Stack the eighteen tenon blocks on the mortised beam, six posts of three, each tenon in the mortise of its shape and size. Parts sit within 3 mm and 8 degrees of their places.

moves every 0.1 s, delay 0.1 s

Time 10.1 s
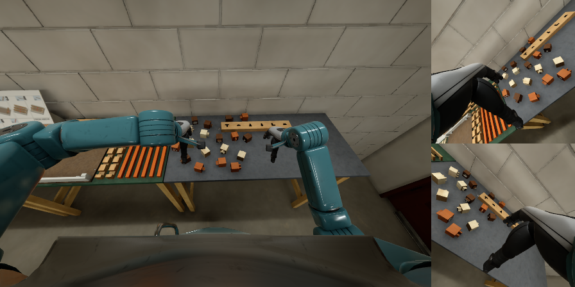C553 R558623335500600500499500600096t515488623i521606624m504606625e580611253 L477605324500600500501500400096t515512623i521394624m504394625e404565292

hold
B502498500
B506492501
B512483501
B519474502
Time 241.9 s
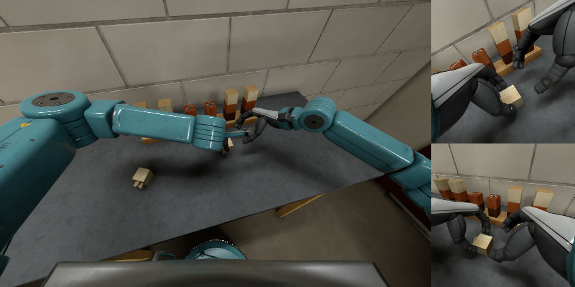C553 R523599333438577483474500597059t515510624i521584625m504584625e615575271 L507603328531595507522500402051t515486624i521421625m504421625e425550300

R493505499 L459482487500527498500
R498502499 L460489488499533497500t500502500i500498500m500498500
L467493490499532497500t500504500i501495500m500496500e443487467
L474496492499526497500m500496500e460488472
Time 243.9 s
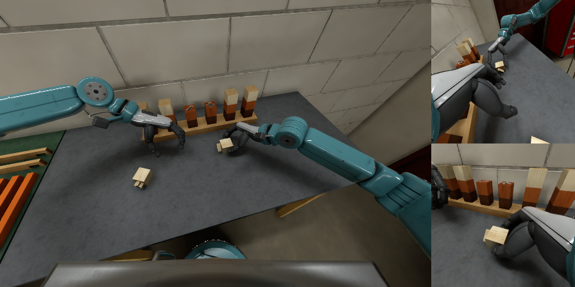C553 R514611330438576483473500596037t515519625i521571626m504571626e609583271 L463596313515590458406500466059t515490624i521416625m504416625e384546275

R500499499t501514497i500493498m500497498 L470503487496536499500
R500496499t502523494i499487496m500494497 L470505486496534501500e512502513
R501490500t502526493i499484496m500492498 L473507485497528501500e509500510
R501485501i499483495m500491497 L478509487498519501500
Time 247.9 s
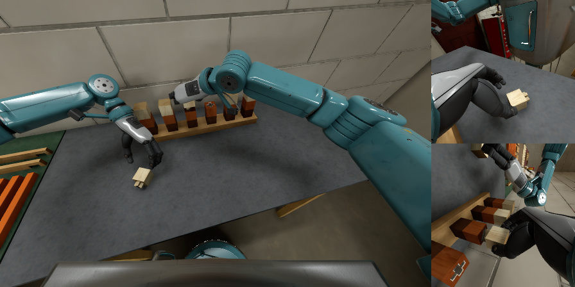C553 R478578354480566572404500473034t515521624i521570625m504571625e576556301 L445600304489587451402500522059t515490624i521416625m504416625e388549279

R500505499
R501505500
R501506500
R500507500
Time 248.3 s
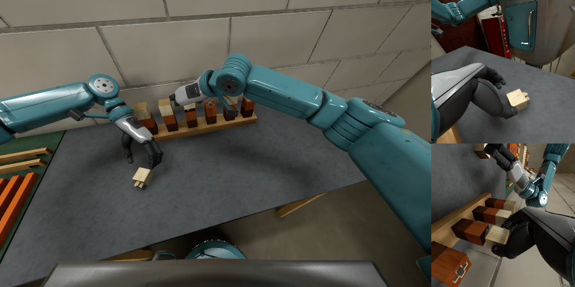C553 R478579354479565573404500472034t515521624i521570625m504571625e576557301 L445600304489587451402500522059t515490624i521416625m504416625e388549279

R500508500
R500508500
R500505500
hold
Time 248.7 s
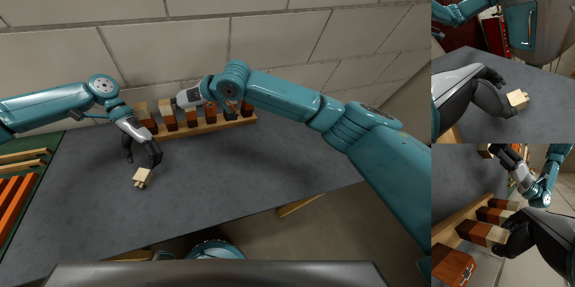C553 R478583354479565573404500472034t515521624i521570625m504571625e576559301 L445600304489587451402500522059t515490624i521416625m504416625e388549279

hold
R500501500t502519495i500488497m500493498 L499507496t500497500i500503500m500503500
R500500500500501500500t500507499i500496499m500498499 L498515492t500495500i500505500m500505500
Rt500499500i500501500m500501500 L498520490i500505500
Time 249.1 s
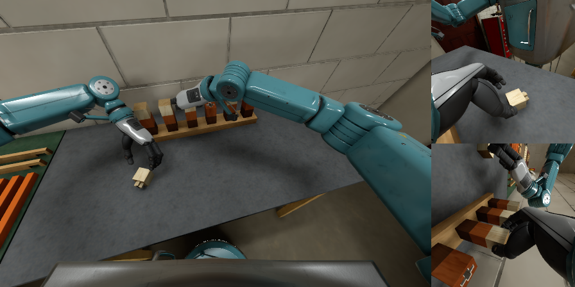C553 R478583354479565573404500472035t514521624i521571625m504571625e576559301 L445602303489587451402500522057t515489624i521417625m504418625e388549279

R500500500500500500500t500499500i500501500m500501500 L498520490t500496500i500505500m500505500
Rt500498500i500502500m500502500 L498518491t500496500i500505500m500505500
R500498499t500498500i500502500m500502500 L498514494t500496500i500505500m500505500
R502491493t500495500i500506500m500506500e505493501 L499508497t500496500i500505500m500505500
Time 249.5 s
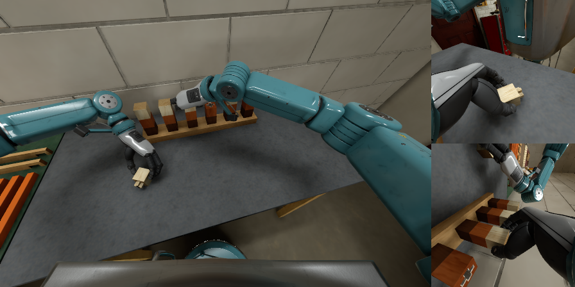C553 R478583354479565573404500473040t514519624i521573625m504573625e576559300 L444610299489587451402500522046t515484625i521424625m504424625e386553276

R506485486t501495500i500506500m500507500 L500502499t500496500i500504500m500505500
R522484481497504499500m500505500 Lt500496500i500504500m500505500
R538488481494508499500 L500499500t500496500i500504500m500505500
R552494484490514499500i500501500 L500496500t500501500i500505500m501500500
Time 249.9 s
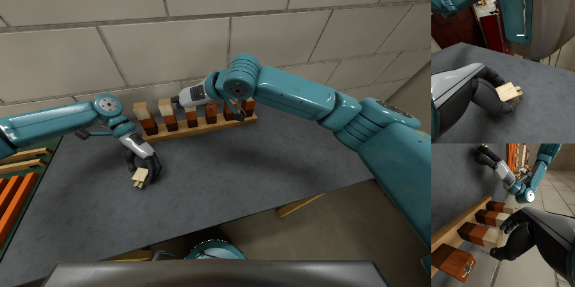C553 R487576347484568572402500478051t515514624i521579625m504580625e585556299 L444611298489587451402500522038t515481625i521428625m504429626e386553275

R558501488486519498500t500498500i500503500m500502500 L500492500t501490498i500505499m500503499
R554504491485519498500t500496500i500505500m500504500 L500486500t501480496i499510498m500506498
R544504494486517500500m500504500 L500483500t502471492i499514496m500509497
R532504496490513500500 L500484500t502473493i499515496
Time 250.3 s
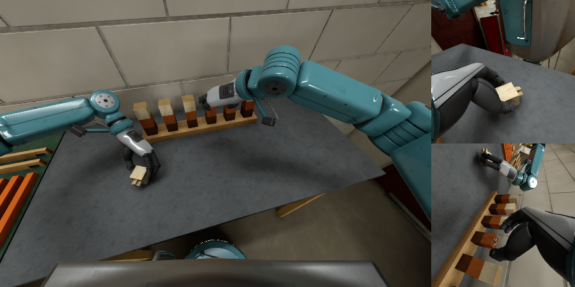C553 R508578343500579561400500501056t515511624i521582625m504582625e596555295 L444607298489587451402500522035t515480624i521430625m504429625e385552275

R521503498494508500500 L500487500t502473492i500517495m500511496
R510502499497504500500 L500492500m500511497e500493501
L500497500
hold
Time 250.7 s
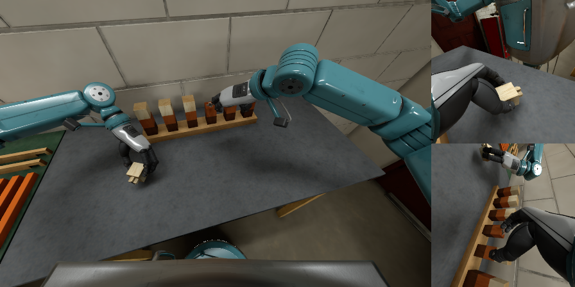C553 R515579342506584554401499511059t515510624i521584625m504584625e602555292 L444602299489587451402500522034t515479624i521430625m504430626e385549275

hold
R505502496 L509494501503499499500
R512505491 L519487502507498499500
R520509485 L529478506515496498500
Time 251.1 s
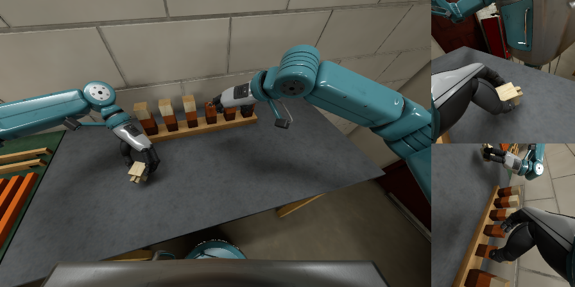C553 R517579340506584554401500511059t515510624i521584625m504584625e603555291 L447601299490588454402500521034t515479624i521430625m504430626e385549275

R524511481 L536472510523493496500
R526512479 L539467515529491495500
R525511480e526499477 L540466519532491495500
R520509484 L540466524534491497500e502479504
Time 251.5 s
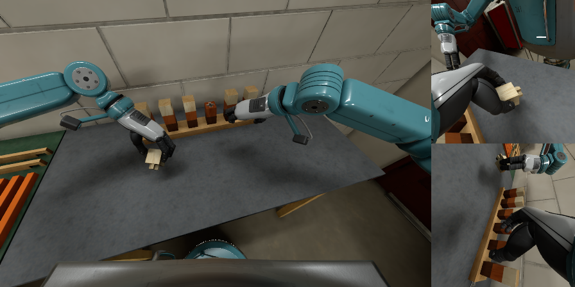C553 R528585332506584554401499511059t515510624i521584625m504584625e616556281 L464587307498600492400499509034t515479624i521430625m504430626e384542274

R514507490 L538468528535490498500e507478508
R507504495 L537471532535490499500
L536474536535491500500
L535479542534491501500
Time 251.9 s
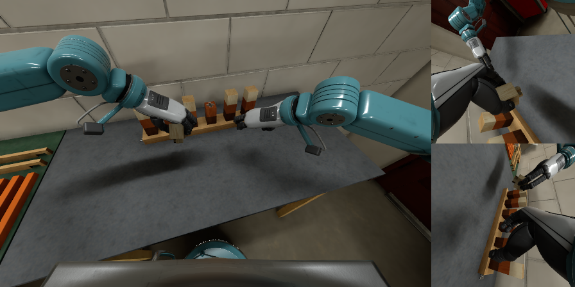C553 R532586329506584554401500511059t515510624i521584625m504584625e619556277 L478576320497594535400498496034t515479624i521430625m504430626e387536278

L535484546534491502500
L533492550532491503500
L529501553528492504500
L523511551522494504500e534518521
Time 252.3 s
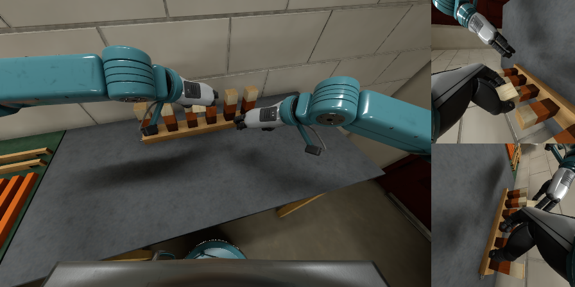C553 R532586329506584554401500511059t515510624i521584625m504584625e619556277 L493570344485565575402499481034t515479624i521430625m504430626e405536292

L517518545516496503500e529519515
L511519532509497502500
L506517519504499501500
L502513508502500500500
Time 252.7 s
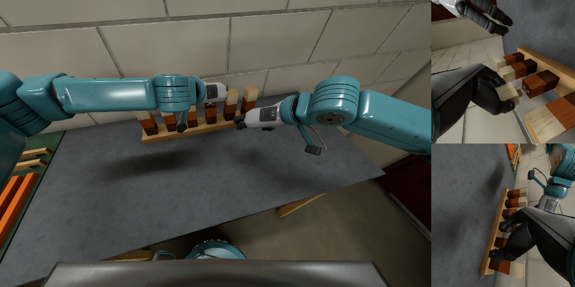C553 R532586329506584554401500511059t515510624i521584625m504584625e619556277 L498576357480553582403499477034t515479624i521430625m504430626e413542297

L500508503
hold
hold
L500501500
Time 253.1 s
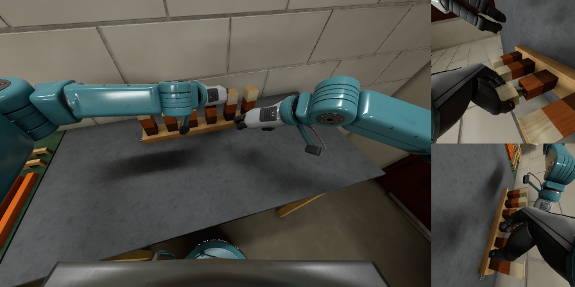C553 R532586329506584554401500511059t515510624i521584625m504584625e619556277 L498578359480552583403499477034t515479624i521430625m504430626e414544297

hold
hold
hold
L500502500501500501500
L500504501502500501500
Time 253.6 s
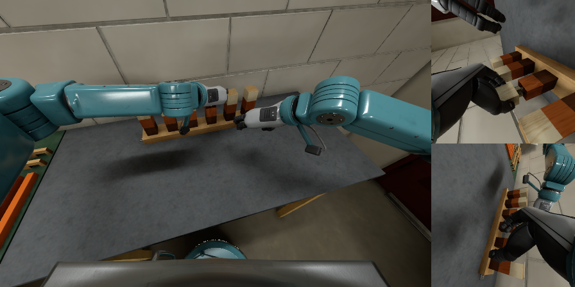C553 R532586329506584554401500511059t515510624i521584625m504584625e619556277 L498579359480552583403499477034t515479624i521430625m504430626e414545297

L500505501
L500506500
L500507500
L500507500
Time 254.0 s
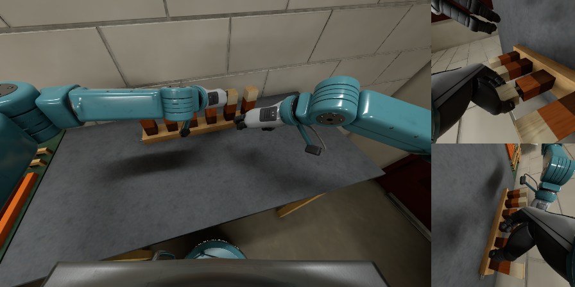C553 R532586329506584554401500511059t515510624i521584625m504584625e619556277 L498581359480550584403499477034t515479624i521430625m504430626e414546297

L500507500
L500507500
L500505500
hold
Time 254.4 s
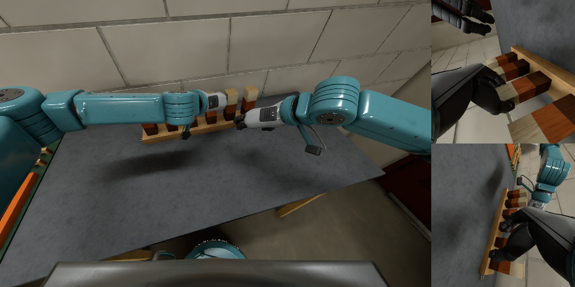C553 R532586329506584554401500511059t515510624i521584625m504584625e619556277 L498584359480550584403499477034t515479624i521430625m504430626e414548297

R500500500
hold
R501499500 Lt502480495i499513496m501508497
R507493501 Lt501493499i500504499m500503499
R513486502 L499502499500500500500t500501500i500499500m500499500
R521479502 Lt500501500i500499500
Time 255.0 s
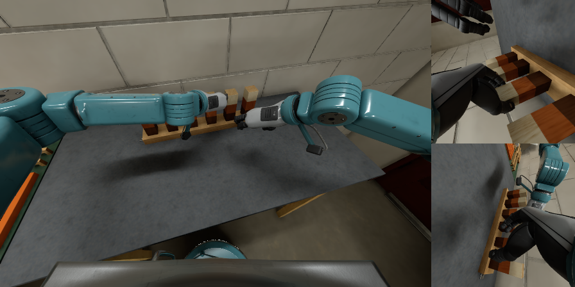C553 R533585329506584554401500511059t515510624i521584625m504584625e620555276 L498584359480550584403499477035t515480624i521430625m504430625e414549297

R525475503 L499501500t500501500i500498500m500498500
R523478503 Lt500502500i500498500m500498500
R517484502 L500498499t501505500i500494500m500493500
R509492501 L502494493t501506500i500493500m500492500
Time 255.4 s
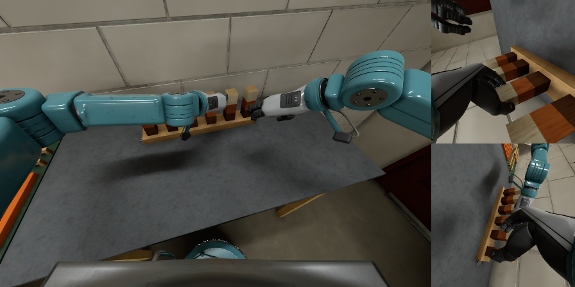C553 R542576330506584554401499511059t515510624i521584625m504584625e625550271 L498584359480550584403499477040t514482624i521427625m504427626e414549297

L504489485t501504500m500494500
L507488472e502493502
L510491461e505495503
L513501452e511503504
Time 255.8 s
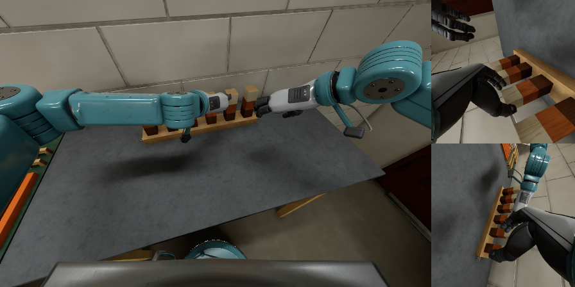C553 R544574330506584554401500511059t515510624i521584625m504584625e626549269 L499580352480550584403499477052t515487624i521420625m503420626e414547297

L515510447t500502500i500498500m501498499e517510505
R500500500 L514515450t500504500i500496500m501496499e520516505
L512515458e521517504
L508512469m500498500
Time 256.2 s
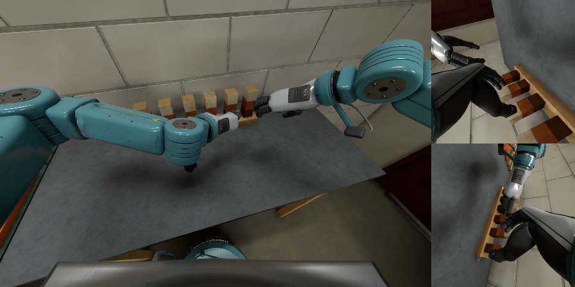C553 R544574330506584554401500511059t515510624i521584625m504584625e626549269 L505583331480550584403500478055t515488624i521419625m504418625e420550299

L506508479
L503504489
hold
hold
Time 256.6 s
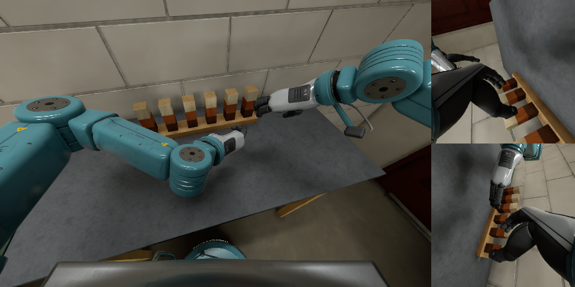C553 R544574330506584554401500511059t515510624i521584625m504584625e626549269 L508586321480550584403499477059t515490624i521416625m504416625e426555299

hold
hold
hold
hold
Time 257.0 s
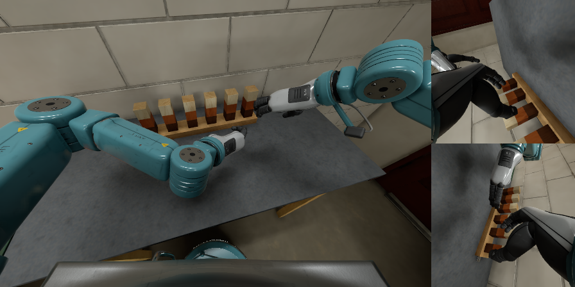C553 R544574330506584554401500511059t515510624i521584625m504584625e626549269 L508586321480550584403499477059t515490624i521416625m504416625e426555299

hold
hold
hold
hold
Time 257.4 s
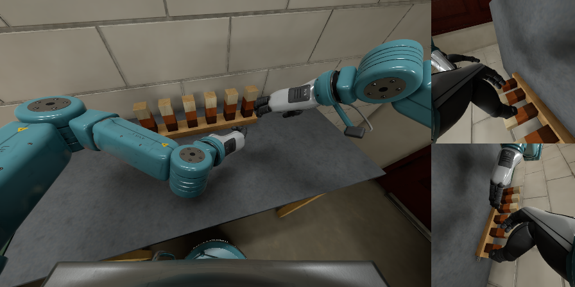C553 R544574330506584554401500511059t515510624i521584625m504584625e626549269 L508586322480550584403499477059t515490624i521416625m504416625e426555299

done
